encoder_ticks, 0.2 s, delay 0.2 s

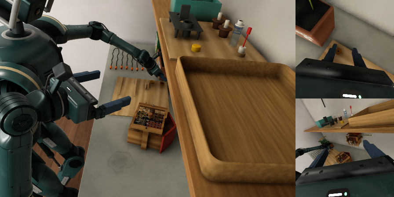R joints 22 54 50 129 -75 84 6, 341 -332 505, 78 62 -13, 61 -79 -7, 110. L joints 73 54 -93 75 -136 38 59, 653 414 84, 69 15 -70, 22 -98 0, 48. Torso joints 413. Base. Camera 352 -792 822, 14 79 -60, 99 -10 11
2297,2667,2611,3510,1198,3009,2112,110,2879,2665,987,2901,504,2486,2722,48,413,0,0,2048

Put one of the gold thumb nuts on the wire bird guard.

2297,2667,2611,3510,1198,3009,2112,110,2871,2655,994,2861,504,2481,2728,48,413,0,0,2048
